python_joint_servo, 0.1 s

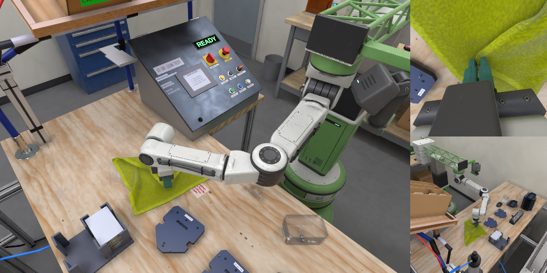R joints -13 82 89 73 -79 -90 -29, 848 -237 941, 4 5 -100, -51 -86 -6, 8. Torso joints 428. Camera 1117 239 1701, -50 -52 -70, -73 69 1
arm.servo_j([-0.232, 1.436, 1.549, 1.271, -1.378, -1.578, -0.498])
arm.gripper.move(0.008)
torso.move(0.428)

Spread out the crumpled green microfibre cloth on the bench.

arm.servo_j([-0.242, 1.439, 1.546, 1.268, -1.378, -1.581, -0.485])
arm.gripper.move(0.000)
